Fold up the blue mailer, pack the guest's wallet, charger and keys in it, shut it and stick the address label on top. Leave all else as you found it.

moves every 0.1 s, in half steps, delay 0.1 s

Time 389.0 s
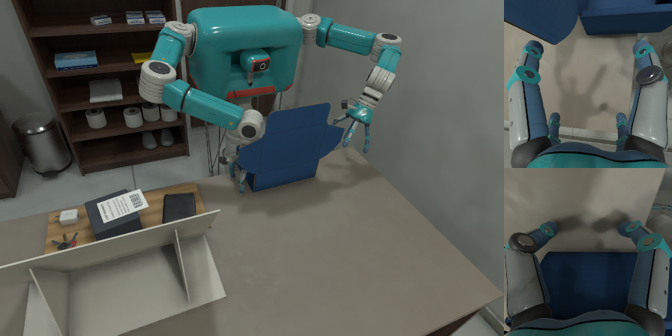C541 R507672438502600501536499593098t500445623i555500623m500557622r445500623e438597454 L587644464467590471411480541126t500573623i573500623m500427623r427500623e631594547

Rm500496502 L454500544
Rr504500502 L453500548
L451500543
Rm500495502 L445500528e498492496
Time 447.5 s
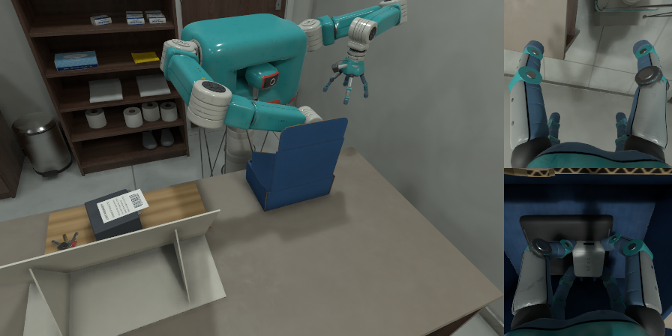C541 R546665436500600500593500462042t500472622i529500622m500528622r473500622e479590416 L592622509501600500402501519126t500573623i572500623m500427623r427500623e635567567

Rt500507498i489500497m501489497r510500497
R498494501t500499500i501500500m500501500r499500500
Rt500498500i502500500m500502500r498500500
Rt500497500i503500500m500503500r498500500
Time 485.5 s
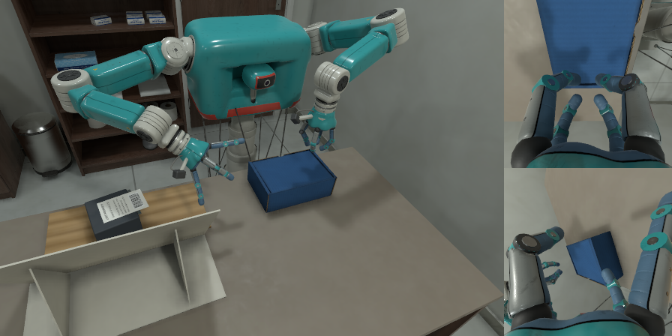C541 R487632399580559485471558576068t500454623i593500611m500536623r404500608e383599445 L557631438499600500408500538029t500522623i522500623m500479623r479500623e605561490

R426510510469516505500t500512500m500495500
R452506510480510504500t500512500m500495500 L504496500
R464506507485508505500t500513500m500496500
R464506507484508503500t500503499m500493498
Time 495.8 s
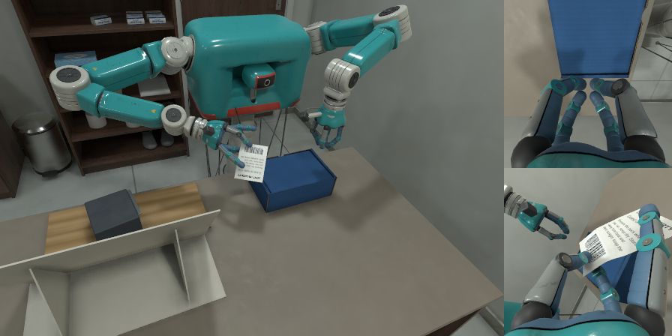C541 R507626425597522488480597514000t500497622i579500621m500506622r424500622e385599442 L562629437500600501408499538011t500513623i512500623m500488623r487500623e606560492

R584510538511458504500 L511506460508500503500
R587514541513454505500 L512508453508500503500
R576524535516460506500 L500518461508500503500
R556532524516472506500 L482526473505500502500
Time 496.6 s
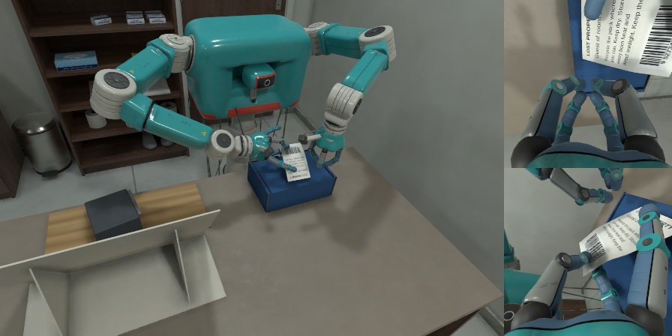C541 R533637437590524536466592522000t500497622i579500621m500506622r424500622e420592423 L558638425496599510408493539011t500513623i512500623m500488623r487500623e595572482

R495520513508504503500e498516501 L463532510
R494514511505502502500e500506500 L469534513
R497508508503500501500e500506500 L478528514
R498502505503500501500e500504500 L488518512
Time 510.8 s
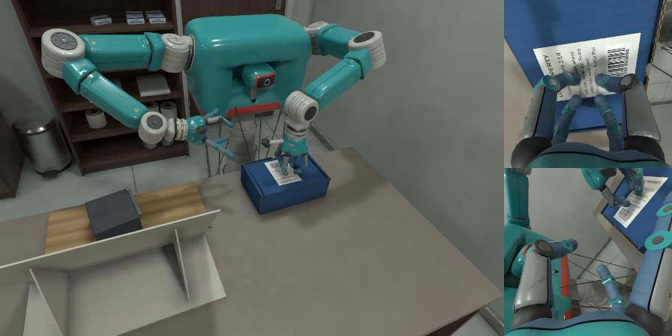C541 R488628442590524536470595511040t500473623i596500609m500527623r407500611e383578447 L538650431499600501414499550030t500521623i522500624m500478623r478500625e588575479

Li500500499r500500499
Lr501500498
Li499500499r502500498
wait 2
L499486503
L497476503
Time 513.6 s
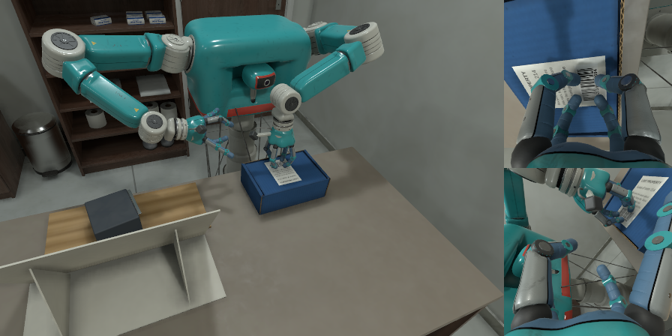C541 R488628442590524536470595511040t500473623i596500609m500527623r407500611e383578447 L530651439503600492414506550029t500521623i522500623m500478624r479500623e585570479

R500498500 L502478499t500527500i519500500m500481500r474500500
L503462501t500522499m500484500r479500500
L505450507t500507500r491500500
L512446512500498500500t500498500r499500500
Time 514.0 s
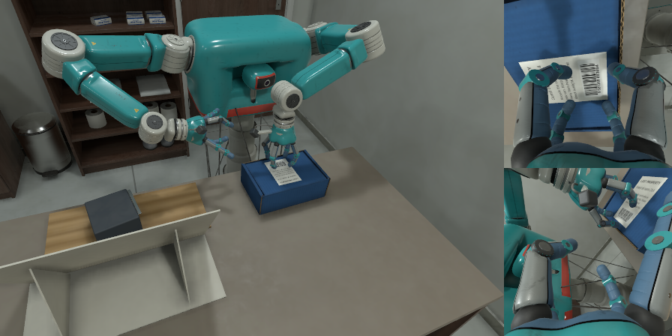C541 R488628442590524536470595511040t500473623i596500609m500527623r407500611e383578447 L531647438503600492414507550068t500544623i537500623m500463623r459500623e585568480

L535448526503496501500r502500500
L555456542503496501500
L571464552503494501500t500499500e569464544
L575466557504494500500e572466552
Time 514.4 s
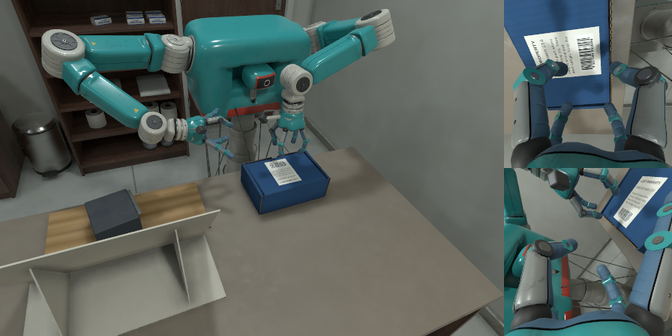C541 R488628442590524536470595511040t500473623i596500609m500527623r407500611e383578447 L538637444503600493413506548070t500543623i541500623m500459623r458500623e594561485

L577466558505492502500e573472558
L577468558505492502500
L577468556505494502500
L577466556504494500500
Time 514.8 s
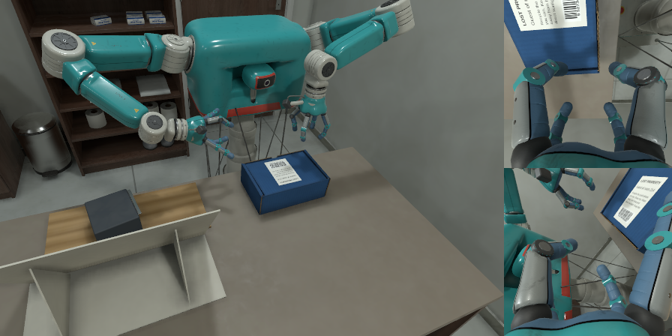C541 R488628442590524536470595511040t500473623i596500609m500527623r407500611e383578447 L554631456501600496410503544070t500542623i541500623m500459623r458500623e609554498

L575466557504494500500
L572468556503494501500e556490580
L558474544503494501500e542492567
L540480533503496501500e527498547
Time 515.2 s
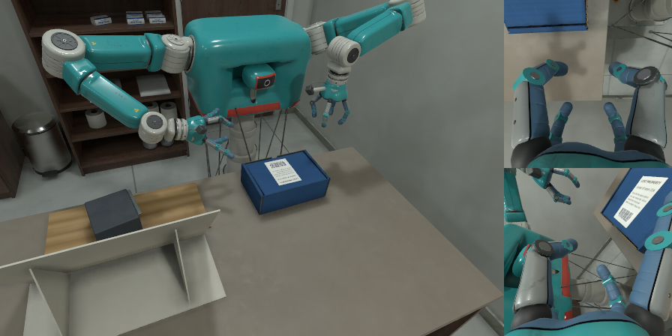C541 R488628442590524536470595511040t500473623i596500609m500527623r407500611e383578447 L570624468500600498408501540070t500542623i541500623m500459623r458500623e623552514

L520490515e512500523
hold
L500498500502500499500
hold
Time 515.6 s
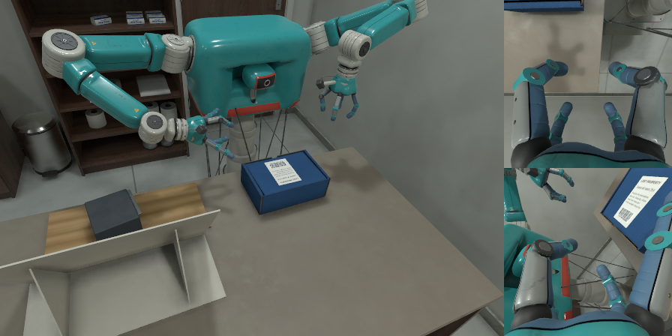C541 R488628442590524536470595511040t500473623i596500609m500527623r407500611e383578447 L576622472500600499408500538070t500542623i541500623m500459623r458500623e627552521

hold
hold
hold
hold
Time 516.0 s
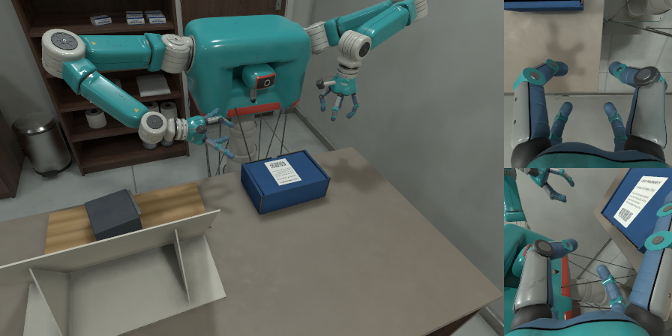C541 R488628442590524536470595511040t500473623i596500609m500527623r407500611e383578447 L576622472500600500408500538070t500542623i541500623m500459623r458500623e627552520

hold
hold
hold
hold
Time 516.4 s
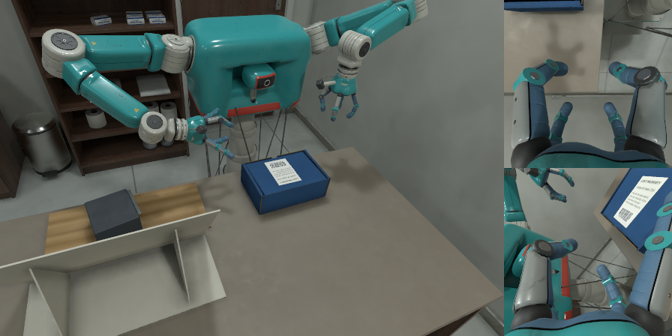C541 R488628442590524536470595511040t500473623i596500609m500527623r407500611e383578447 L576622472500600500408500538070t500542623i541500623m500459623r458500623e627552520

done
